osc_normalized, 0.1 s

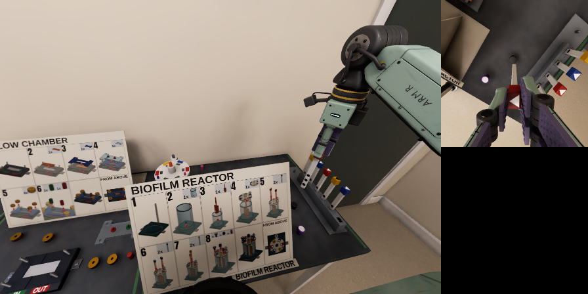R 583 -290 280, -1 0 -100, 69 -72 -1, 13. Base. Camera 243 -1 544, 80 0 -60, 0 -100 0

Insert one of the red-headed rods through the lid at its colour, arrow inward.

[0.068, 0.162, 0.039, 0.006, 0.003, 0.224, 1.00, 0.000, 0.000, 0.000]
